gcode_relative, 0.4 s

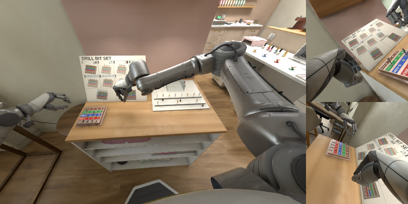R 599 47 102, 3 5 -100, 60 80 6, 0, tips 17 42 134, 18 58 136, 7 47 74, -11 44 66. L 670 382 76, 47 -33 -82, -67 47 -57, 15, tips 16 -35 134, 24 -66 136, 6 -66 135, -11 -67 131. Base. Head -14 45. Camera 134 -18 518, 68 -17 -71, -24 -97 0

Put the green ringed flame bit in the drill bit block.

T1 G91 G1 X8.6 Y97.8 Z0.2 A-0.1 B0.0 C-10.5 S0.3
T2 G91 G1 X0.0 Y0.3 Z-0.1 A0.0 B0.0 C0.0 S14.3
